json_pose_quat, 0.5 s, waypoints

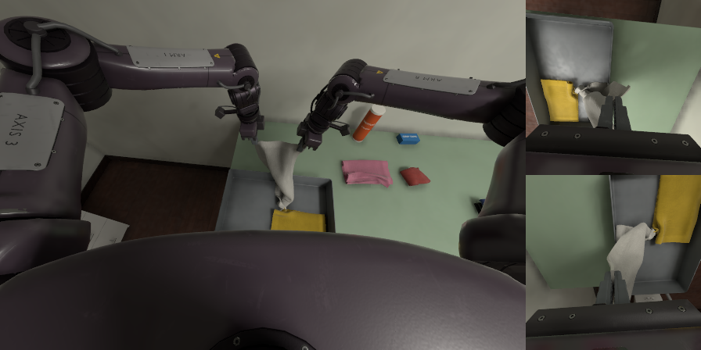R 517 -140 309, 6 21 -98, -99 13 -4, 3. L 539 29 323, 3 -10 -99, 99 -12 4, 2. Base. Head 0 62. Camera 123 -2 840, 46 0 -89, 0 -100 0
{"right": {"position": [0.517, -0.140, 0.309], "rotation": [0.092, -0.659, 0.744, 0.057], "gripper": 0.003}, "left": {"position": [0.539, 0.029, 0.323], "rotation": [0.049, 0.749, 0.661, -0.022], "gripper": 0.002}, "base": [0.000, 0.000, 0.000], "head": [0.001, 1.082]}

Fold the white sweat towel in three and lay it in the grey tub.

{"right": {"position": [0.497, -0.106, 0.338], "rotation": [0.092, -0.659, 0.745, 0.056], "gripper": 0.000}, "left": {"position": [0.517, 0.065, 0.361], "rotation": [0.053, 0.748, 0.661, -0.032], "gripper": 0.000}}
